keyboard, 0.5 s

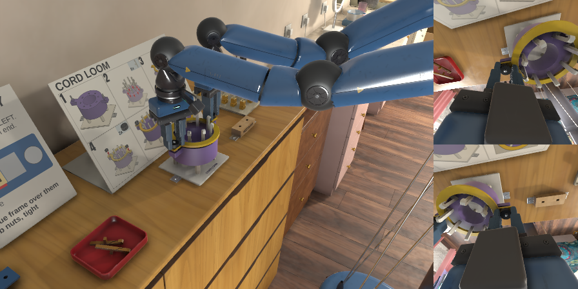R -8 523 891, 0 100 0, 51 0 86, 23. L -98 523 752, 0 100 0, 82 0 57, 24. Camera 1676, 1 58 82, 100 -2 0

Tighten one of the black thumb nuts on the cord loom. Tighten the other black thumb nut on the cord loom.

R> a1 e60 x9 L> e60 x10
